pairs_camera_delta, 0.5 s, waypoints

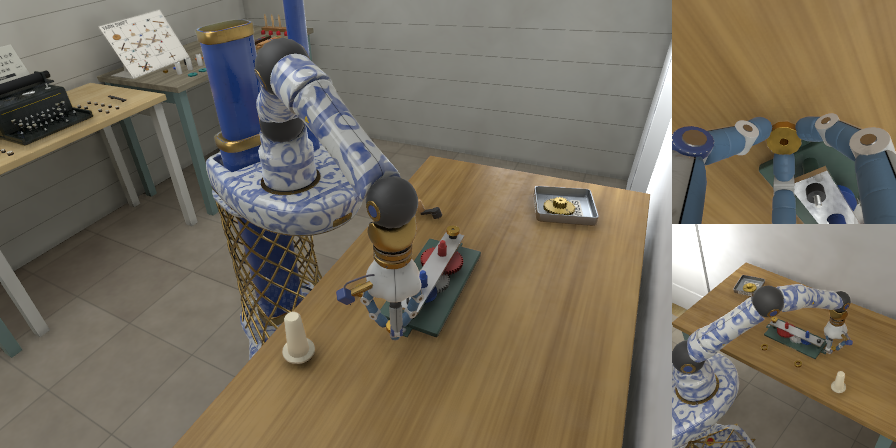R 101 174 812, 8 82 57, 1 -57 82, 22, tips 0 -20 145, 17 10 145, -16 9 146. Base. Camera 1504, -8 -82 -57

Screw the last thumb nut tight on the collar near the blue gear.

position x=+30 y=-67 z=+12 rotation rx=-3.5 ry=-35.2 rz=-24.8 grip=-15 thumb thumb_x=+0 thumb_y=+6 thumb_z=-3 index index_x=-7 index_y=-4 index_z=-4 middle middle_x=+8 middle_y=-4 middle_z=-4 | base forward=+0 left=+0 turn_left=+0.0
